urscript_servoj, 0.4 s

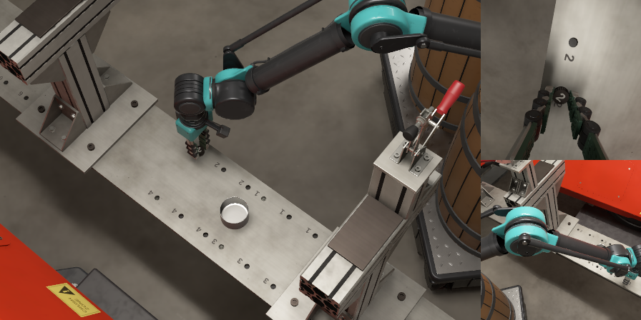R joints 95 70 132 0 90 40, 137 -851 38, 0 0 -100, 71 -70 0, 24. Camera 1118 -775 1825, -46 1 -89, 10 99 -4
servoj([1.6616, 1.2133, 2.3028, 0.0002, 1.5645, 0.6894])
rq_move(203)

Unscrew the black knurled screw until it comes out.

servoj([1.6610, 1.2114, 2.3005, 0.0019, 1.5664, -0.2113])
rq_move(254)
